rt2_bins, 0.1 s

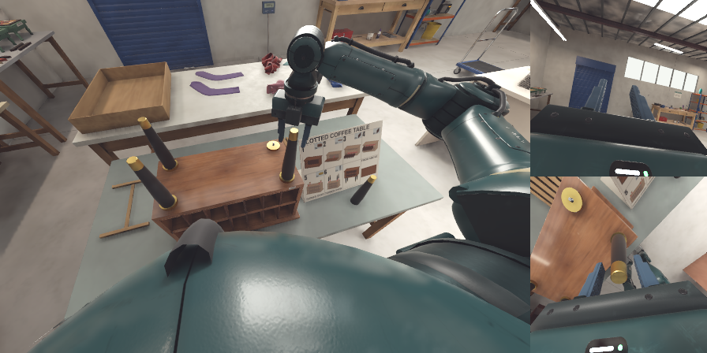R 443 -205 424, 0 0 -100, -61 -80 0, 52. L 521 260 782, 89 -9 46, -10 -100 0, 42. Base. Head -17 52. Camera 101 -22 747, 59 -18 -79, -29 -96 0

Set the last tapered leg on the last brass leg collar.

0 128 128 128 128 128 168 134 128 128 128 128 128 128 158 128 128 128 128 128
